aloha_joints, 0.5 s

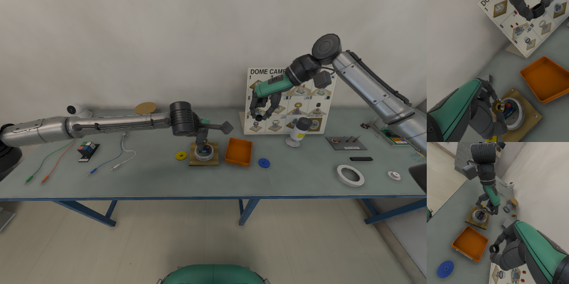R joints 81 43 -49 85 94 -83 -40, 593 -156 881, 0 1 -100, 25 97 1, 8, tips 15 31 125, 16 62 126, 7 45 63, -10 43 56, -22 42 51. L joints 100 37 -96 109 46 -67 72, 563 36 780, 3 0 -100, -98 19 -3, 17, tips 17 -24 107, 17 -69 108, 6 -44 67, -10 -41 60, -21 -40 54. Torso joints 141. Base. Head 0 32. Camera 203 0 1175, 67 0 -74, 0 -100 0
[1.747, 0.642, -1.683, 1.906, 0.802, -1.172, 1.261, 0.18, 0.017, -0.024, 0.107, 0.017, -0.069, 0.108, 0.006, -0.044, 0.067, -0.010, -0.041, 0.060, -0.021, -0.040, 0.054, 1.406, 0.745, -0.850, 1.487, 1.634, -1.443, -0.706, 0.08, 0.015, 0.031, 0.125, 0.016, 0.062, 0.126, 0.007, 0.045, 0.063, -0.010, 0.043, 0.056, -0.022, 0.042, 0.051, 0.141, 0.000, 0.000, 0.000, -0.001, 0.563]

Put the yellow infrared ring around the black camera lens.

[1.739, 0.644, -1.686, 1.904, 0.793, -1.167, 1.264, 0.03, 0.017, -0.026, 0.106, 0.018, -0.065, 0.106, 0.006, -0.044, 0.067, -0.010, -0.041, 0.060, -0.021, -0.040, 0.054, 1.406, 0.745, -0.850, 1.487, 1.634, -1.443, -0.706, 0.00, 0.017, 0.043, 0.122, 0.017, 0.051, 0.123, 0.007, 0.045, 0.063, -0.010, 0.042, 0.056, -0.022, 0.042, 0.051, 0.141, 0.000, 0.000, 0.000, 0.000, 0.563]
